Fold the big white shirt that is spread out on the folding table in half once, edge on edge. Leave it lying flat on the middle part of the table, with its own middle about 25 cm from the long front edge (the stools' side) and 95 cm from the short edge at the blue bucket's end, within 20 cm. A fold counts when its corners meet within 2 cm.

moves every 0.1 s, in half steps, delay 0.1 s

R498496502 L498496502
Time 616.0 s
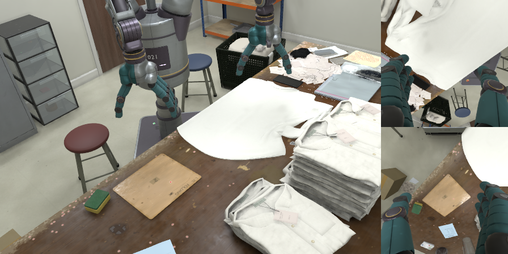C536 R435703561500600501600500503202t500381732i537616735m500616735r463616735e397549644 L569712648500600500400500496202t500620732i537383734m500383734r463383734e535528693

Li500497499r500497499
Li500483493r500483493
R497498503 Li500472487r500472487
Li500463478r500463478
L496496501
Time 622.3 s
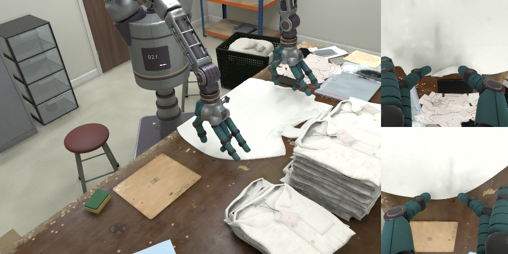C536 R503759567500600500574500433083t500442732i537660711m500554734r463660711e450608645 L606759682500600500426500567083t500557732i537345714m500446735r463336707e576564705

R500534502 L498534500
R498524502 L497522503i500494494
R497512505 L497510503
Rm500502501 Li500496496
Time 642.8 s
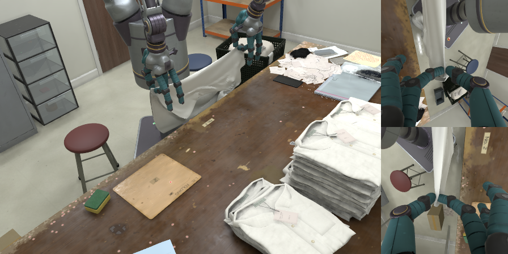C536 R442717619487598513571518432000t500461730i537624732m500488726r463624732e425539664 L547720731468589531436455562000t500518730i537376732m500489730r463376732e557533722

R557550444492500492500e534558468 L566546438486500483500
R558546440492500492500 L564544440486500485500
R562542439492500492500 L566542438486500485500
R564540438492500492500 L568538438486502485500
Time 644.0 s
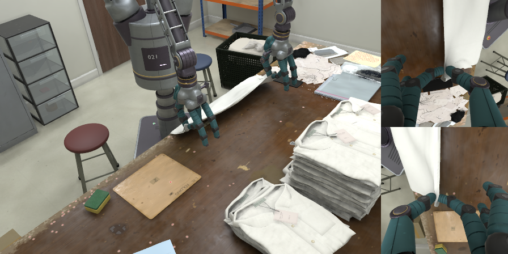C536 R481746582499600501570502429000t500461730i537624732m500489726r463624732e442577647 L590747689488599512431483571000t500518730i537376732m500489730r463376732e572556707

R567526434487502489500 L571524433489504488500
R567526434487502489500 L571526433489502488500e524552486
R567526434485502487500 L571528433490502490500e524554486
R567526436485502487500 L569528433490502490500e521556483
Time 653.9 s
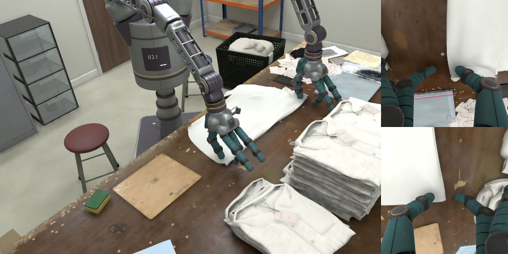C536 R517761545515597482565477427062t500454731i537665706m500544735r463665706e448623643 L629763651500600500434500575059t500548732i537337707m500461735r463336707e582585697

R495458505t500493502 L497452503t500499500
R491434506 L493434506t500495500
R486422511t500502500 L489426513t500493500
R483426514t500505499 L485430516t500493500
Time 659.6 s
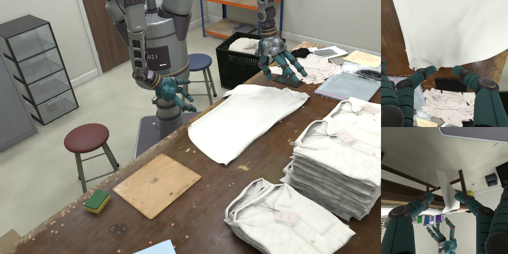C536 R475774674569570518481493598063t500453732i537665706m500544735r463665706e427601632 L592748688515598484435522572052t500541732i537336707m500461735r463336707e568552705

R509614512498490474500e467672489 L485506514498500498500e506514492
R519614502499490476500e470662503 L487504513e507512494
R534610494498492480500e483644516 L487504515498500498500
R551598489497496486500e500620527 L490502512
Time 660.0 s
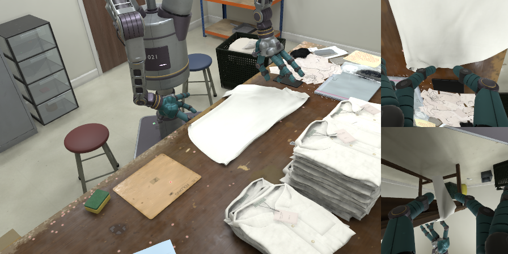C536 R479797676579556525471498596063t500453732i537665706m500544735r463665706e420636629 L589750690516597482435524572052t500541732i537336707m500461735r463336707e569553704

R564582485497500495500 L489502513
R567564481 L490502510500500500500
R561546480 L490502508498500498500
R546528486 L493502506
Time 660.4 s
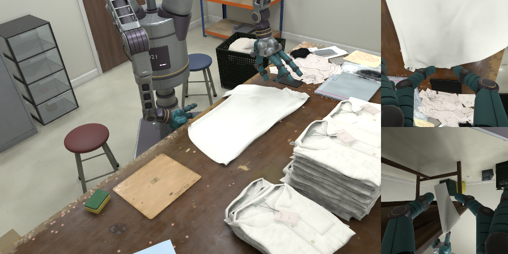C536 R491813674582551527469499595063t500453732i537665706m500544735r463665706e422657635 L588751692517597481435525572052t500541732i537336707m500461735r463336707e569555703

L495498505
R505500497
hold
hold
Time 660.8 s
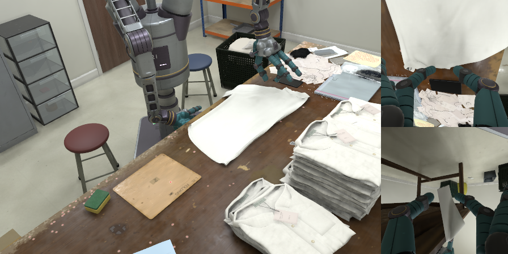C536 R496816672581552526470500595063t500453732i537665706m500544735r463665706e424659637 L587751693517597481435526572052t500541732i537336707m500461735r463336707e570556703

hold
hold
R500500500 L498498500
L498500500
R500500500
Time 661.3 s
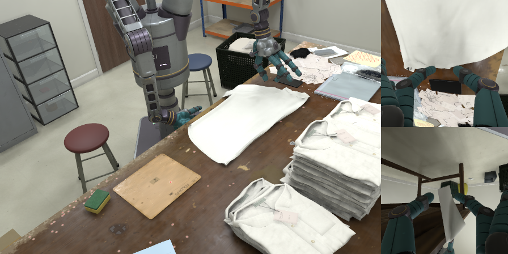C536 R496816672581553525470500595063t500453732i537665706m500544735r463665706e424659637 L587751693517597481435526572052t500541732i537336707m500461735r463336707e570556703

hold
hold
hold
R517498502t500506500m500495500 L496510501
R539500508 L494526499
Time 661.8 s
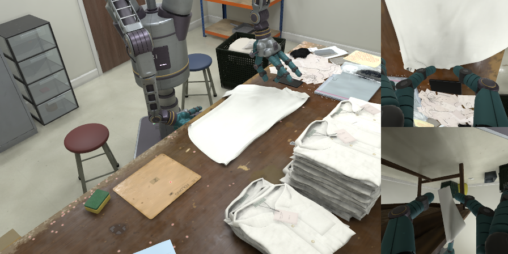C536 R496816672581553525470500595063t500453732i537665706m500544735r463665706e424659637 L587752693517597481435526572052t500541732i537336707m500461735r463336707e570556703

R557502516t500506500m500495500 L493538497
R559500524t500506500m500495500 L491538498
R551498527t500506500m500495500 L492534500
R537498529t500506500m500495500 L494526501
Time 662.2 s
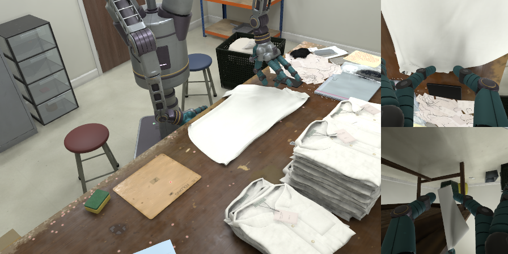C536 R506817674581553525470500595051t500459732i537665706m500538735r463665706e429660640 L586759692517597481435526572052t500541732i537336707m500461735r463336707e573564699

R519498520t500506500m500495500 L496518501
R507498511t500506500m500495500 L498514498
Rt500506500m500495500 L500514498t500504502
Rt500506500m500495500
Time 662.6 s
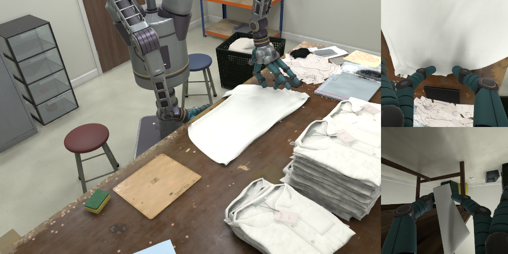C536 R511817679581553525470500596036t500467732i537665706m500532735r463665706e432661642 L585763692517597482435525572048t500537730i537336707m500461735r463336707e574567697

R500496500t500506500m500495500 Lt500507503
Rt500506500m500495500 Lt500508504
Rt500506500m500495500 Lt500509504
Rt500506500m500495500 Lt500510504
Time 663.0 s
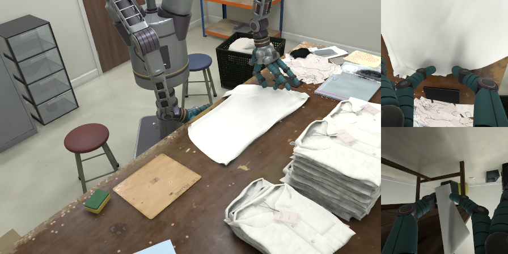C536 R512817678581553525470500596025t500473732i537665706m500526735r463665706e432661642 L585763692516597483435524572048t500537730i537336707m500461735r463336707e574567697

Rt500506500m500495500 L502508498t500510504
Rt500506500m500495500 L502504500t500511504
Rt500506500m500495500 L506504501t500511504
Rt500506500m500495500 L511504502
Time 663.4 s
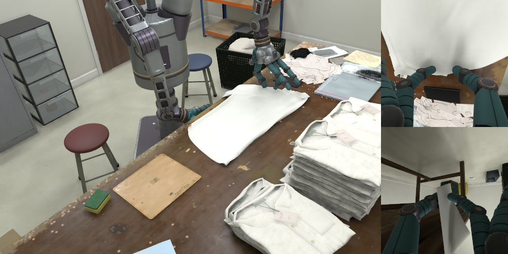C536 R512817678581553525470500596013t500480732i537665706m500521735r463665706e432661642 L586762692516597482435524572050t500539732i537336707m500461735r463336707e574566697

Rt500506500m500495500 L515506503t500510503
Rt500506500m500495500 L519508504t500509502
Rt500506500m500495500 L519508504
Rt500506500m500494500 L517508502
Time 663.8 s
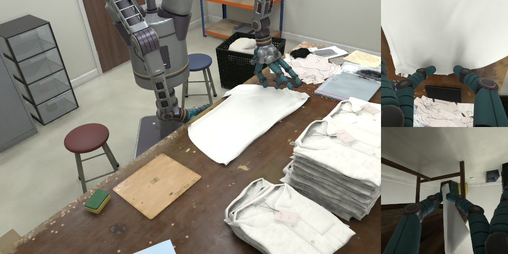C536 R512817678581553525470500596002t500486732i537665706m500516735r463665706e432661641 L588762692516597482434524572053t500542733i537336707m500461735r463336707e574566699

Rt500506499m500493499
Rt500511495i500497502m500485494r500497502 Lt500506501
Rt500519491i500493506m500472487r500493506 Lt500505501
Rt500526487i500490508m500462480r500490508 L503508503t500504501
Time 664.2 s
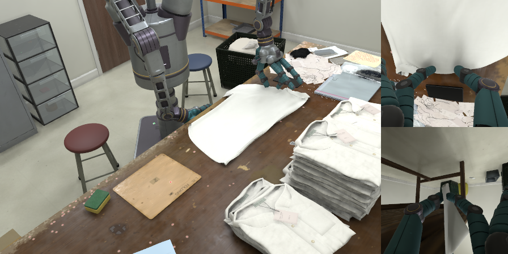C536 R512817678581553525470500596000t500487734i537664707m500516737r463664707e432661642 L590762692515597482434523572055t500544733i537336707m500461735r463336707e575566700

Ri500490508r500490508
Ri500490508r500490508 L503508503t500503501
Ri500490507r500490507
Ri500489507r500489507 Lt500502501
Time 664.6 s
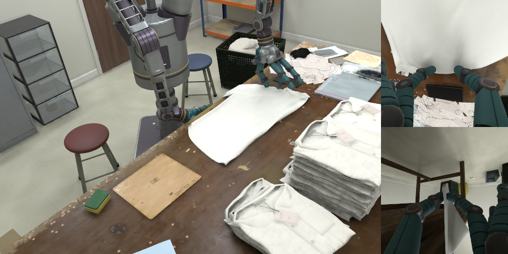C536 R512817678581553525470500596000t500487733i537652716m500515736r463652716e432661642 L590762692516597482434524572055t500544732i537336707m500461735r463336707e575566700

Ri500489507r500489507
Ri500489507r500489507
Ri500489506r500489506 Lt500502502
Ri500490506r500490506
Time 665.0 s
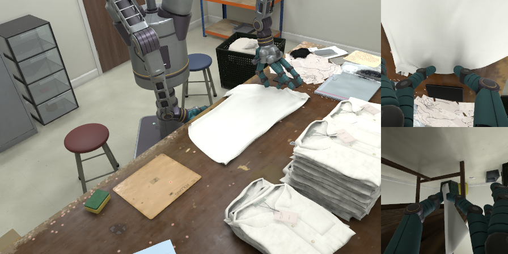C536 R512817678581553525470500596000t500487733i537639725m500515736r463639725e432661642 L590762692516597482434524572054t500543732i537336707m500461735r463336707e575566700

R487490507502502502500i500492504r500492504 Lt500502502
R471478517506504507500i500493503r500493503
R451462527509508512500i500497501r500497501
R439448536512512518500i500497501r500497501e497438476
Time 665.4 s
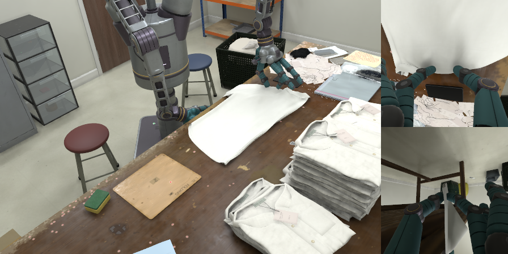C536 R509816680580554525472498596000t500487733i537628731m500515736r463628731e431658640 L590762692516597482434524572052t500542732i537336707m500461735r463336707e575566700

R435438537515516521500i500498501r500498501e499424476 Lt500503501
R440432534515520523500e503414479
R453428527515522523500
R464426521515524523500
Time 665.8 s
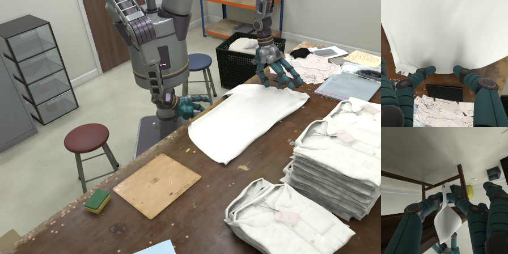C536 R496804686575563520485486598000t500487733i537625732m500515736r463625732e431643635 L590762692516597482435524572052t500541732i537336707m500461735r463336707e575566700

R472426514515524523500
R479426509515524523500 L504506499
R485426505515524523500
R488428503515524523500
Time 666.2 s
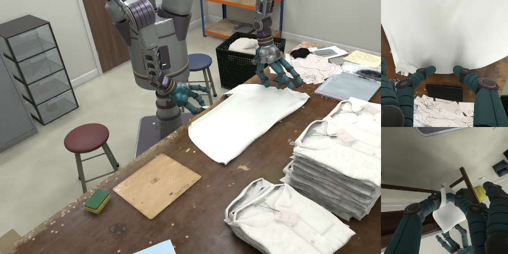C536 R490790689566574514507476597000t500488733i537624732m500515736r463624732e434623634 L590762692516597482435524572052t500541732i537336707m500461735r463336707e575566700

R492430500515526523500 L504504501
R495434497513528522500
R501438496512530518500 L504504501
R505444495512530516500
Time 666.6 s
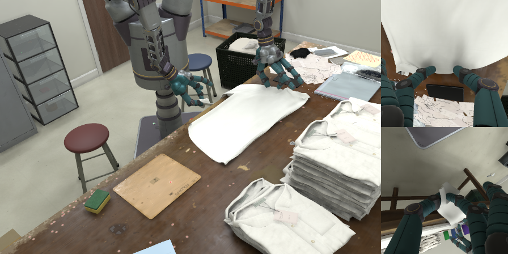C536 R487776689556582510529469590000t500488733i537624732m500515736r463624732e437602637 L590762692516597482435524572052t500541732i537336707m500461735r463336707e575566701

R510446490514532515500 L504504499
R513448487514532515500m500463481
R514448489512532516500
R514450489512532516500 Lt500503501
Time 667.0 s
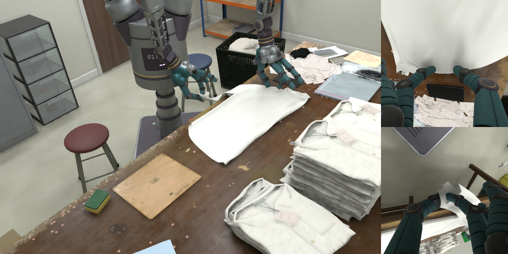C536 R488766687548588506553466578000t500488733i537624732m500515736r463624732e439585642 L591762692516597482435524572052t500541732i537336707m500461735r463336707e575566701

R516450488512532516500
R515450484511532514500
R519450483511532514500
R522454481510532516500
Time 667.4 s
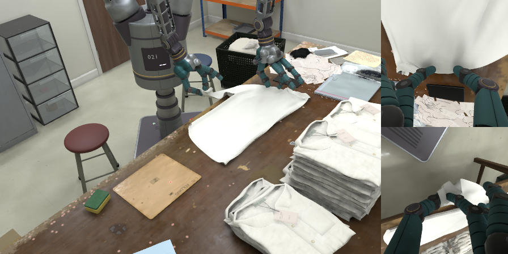C536 R491756684539592504573466560000t500488733i537624732m500515736r463624732e441570650 L591762692516597482435524572052t500542732i537336707m500461735r463336707e575566701

R527458475510532516500
R531460473509534512500
R536462467507536511500
R540464466506536509500
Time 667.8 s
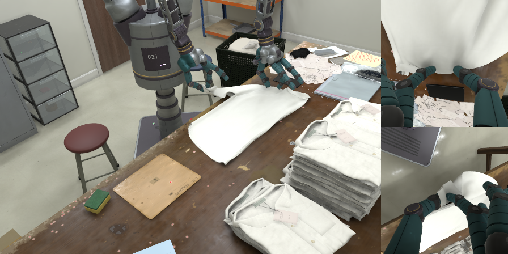C536 R496748679530595503588471538000t500488733i537624732m500515736r463624732e443557661 L591762692516597482435524572052t500542732i537336707m500461735r463336707e575566700

R545466463504536509500
R546470459504536509500
R548472460504534509500
R547472461504534507500
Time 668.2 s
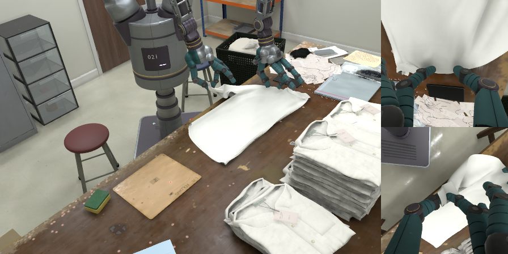C536 R504741672524597501596476512000t500488733i537624732m500515736r463624733e450550673 L591762692516597482435524572052t500542732i537336707m500461735r463336707e575566700

R541472464502530508500
R534476470499526506500
R525484482499518504500 Lt500502500
hold
